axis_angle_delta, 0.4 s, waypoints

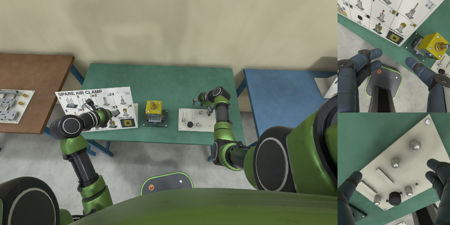R 541 -321 74, 0 0 -100, -72 -69 0, 110, tips 0 -65 145, 12 63 146, -12 63 146. L 442 202 342, 40 -2 -92, 29 -95 14, 39, tips 0 29 146, 12 -27 146, -12 -28 146. Base. Camera 95 -12 1001, 44 -8 -89, -19 -98 0

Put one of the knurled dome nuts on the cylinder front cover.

right position: -0.1 0.0 -2.8; gripper: 7.9; thumb: 0.0 1.7 0.0; index: 0.0 -1.6 0.0; middle: 0.0 -1.6 0.0
left position: 0.0 0.0 0.0; gripper: 4.0; thumb: 0.0 0.0 0.0; index: 0.0 0.0 0.0; middle: 0.0 -0.1 0.0
base: 0.0 0.0 0.0
